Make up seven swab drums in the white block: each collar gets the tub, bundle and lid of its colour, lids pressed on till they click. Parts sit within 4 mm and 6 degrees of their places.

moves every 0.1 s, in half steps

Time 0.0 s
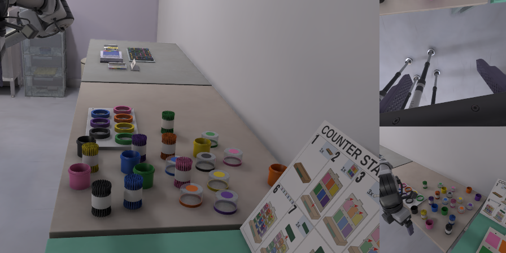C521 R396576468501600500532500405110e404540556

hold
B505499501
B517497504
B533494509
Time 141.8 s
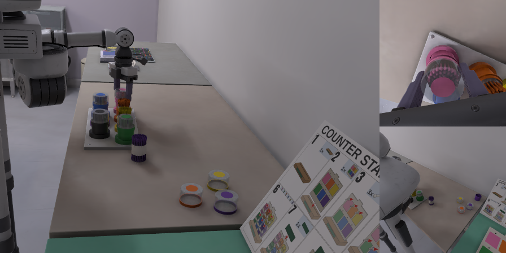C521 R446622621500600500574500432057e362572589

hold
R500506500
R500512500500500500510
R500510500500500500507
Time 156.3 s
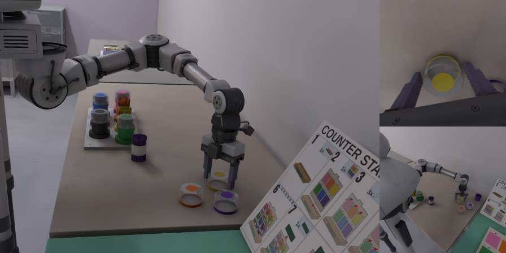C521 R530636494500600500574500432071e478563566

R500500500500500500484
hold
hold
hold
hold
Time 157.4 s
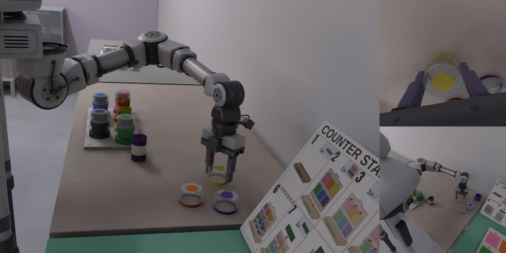C521 R530629495500600500574500432057e476560567

R454418549
R441428566
R435442572e423486565
R429454576e421512569
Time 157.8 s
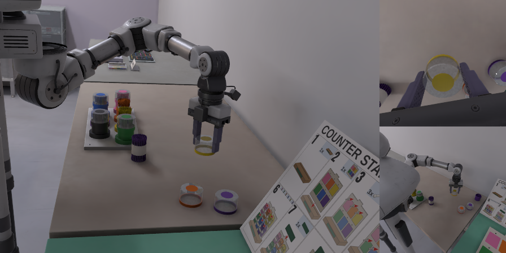C521 R518614507501600500574500432057e462553579

R428460580
R424468583
R422472584
R422478584
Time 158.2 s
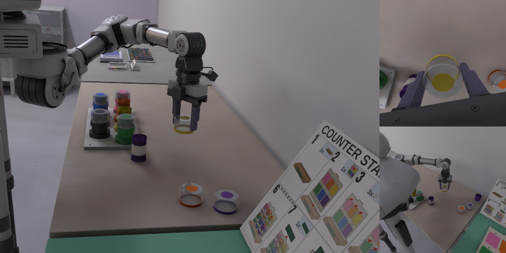C521 R503607524501600500574500432057e442554591

R424482585
R421488586e375504533
R421490586e369504524
R421492586e372516517
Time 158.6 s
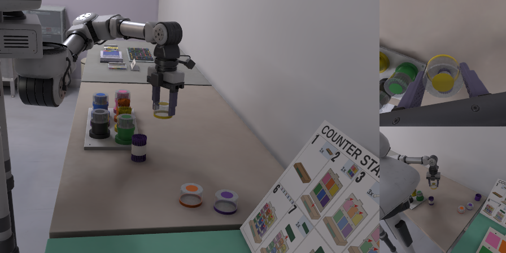C521 R486604541501600500574500432057e416555598

R422498584e379532510
R421502586e374530500
R421502586e373520487
R421504586e374506472
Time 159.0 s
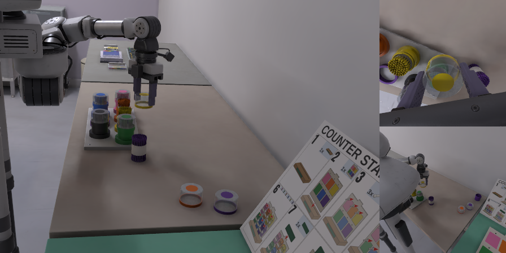C521 R470603559500600500574500432057e389561598

R424508583e379500464
R432514573e400510465
R446518559e424524474
R470524536
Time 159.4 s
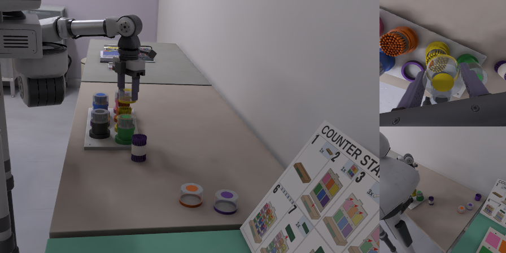C521 R456606574500600500574500432057e368564591

R489526513
R500520500
hold
R500502500
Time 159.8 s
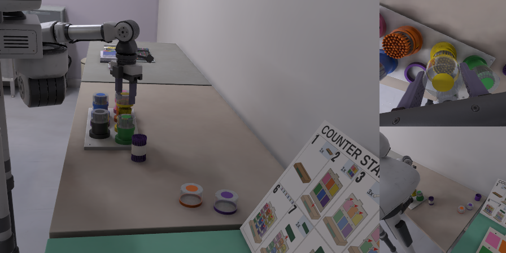C521 R455610576500600500574500432057e367566591

hold
hold
hold
R503512499
R503526497500502500490
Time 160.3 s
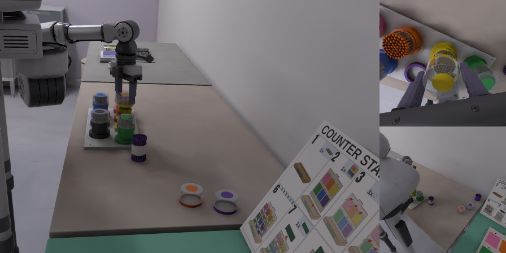C521 R455611576500600500574500432057e367567591

R503540497500514500490
R503544499500524500490
R500538500500506500500
R500526500500480500500
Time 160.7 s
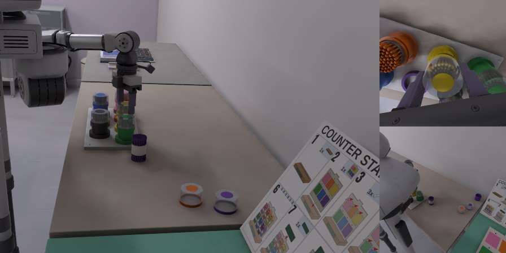C521 R455619576500600500568500426057e367572592

R498514499500464500500
R498508499500466500500
R500510500500492500500
R502514501500518500500
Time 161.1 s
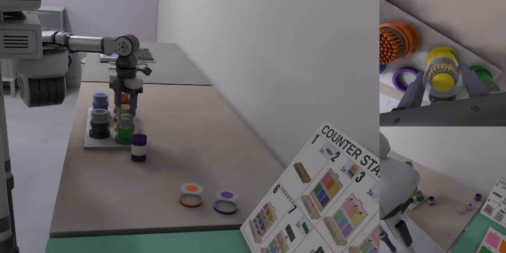C521 R455621576500600500580500440057e366571592

R502522501500522500500
R500532500
R500534500
hold
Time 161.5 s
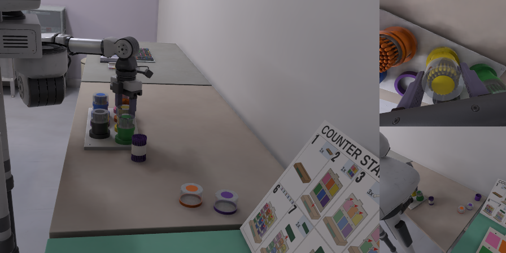C521 R455623576500600501574500433057e366573592

hold
R500504500
R500490500
R500488500
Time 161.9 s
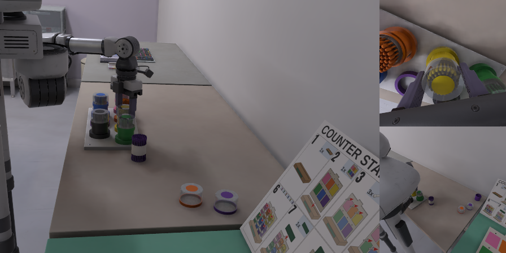C521 R455622576500600500574500433057e366573592

R500490500
hold
hold
R500506500
